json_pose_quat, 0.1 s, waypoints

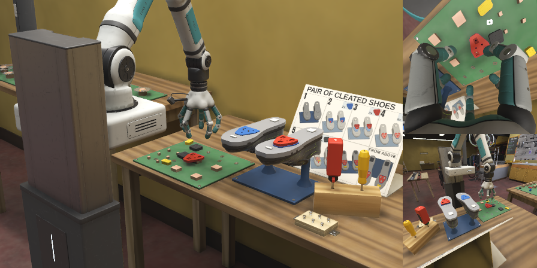R 517 121 131, 0 0 -100, 100 5 -1, 91, tips 0 -53 147, 50 -16 146, 31 43 146, -31 43 147, -50 -17 146. Base. Camera -800 -1197 809, 66 66 -35, 70 -71 -2
{"arm": {"position": [0.517, 0.121, 0.131], "rotation": [0.000, -0.690, -0.724, 0.003], "gripper": 0.091, "thumb": [0.000, -0.053, 0.147], "index": [0.050, -0.016, 0.146], "middle": [0.031, 0.043, 0.146], "ring": [-0.031, 0.043, 0.147], "little": [-0.050, -0.017, 0.146]}, "base": [0.000, 0.000, 0.000]}

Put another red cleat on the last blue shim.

{"arm": {"position": [0.516, 0.156, 0.063], "rotation": [0.000, -0.688, -0.726, -0.003], "gripper": 0.090, "thumb": [0.000, -0.053, 0.146], "ring": [-0.031, 0.044, 0.147]}}
